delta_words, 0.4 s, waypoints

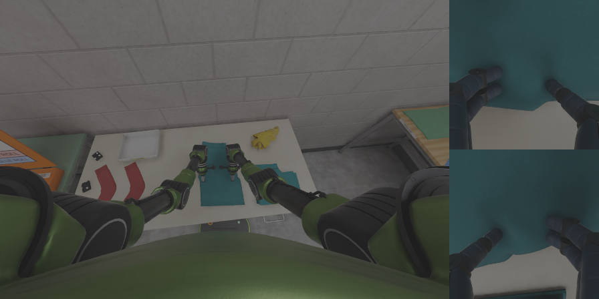R 51 1004 340, 0 100 0, -2 0 100, 52, tips 0 -35 146, 12 34 146, -12 34 147. L -140 1004 333, 0 100 0, 3 0 -100, 52, tips 0 35 146, 12 -34 147, -12 -35 147. Base. Head 0 62. Camera 1824, 0 88 47, 100 0 0

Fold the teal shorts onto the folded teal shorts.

R down 2 near 1 tipaway 0 close 14t500507500i500493500m500493500 L down 2 tipaway 0 close 14t500493500i500507500m500507500 B500499500
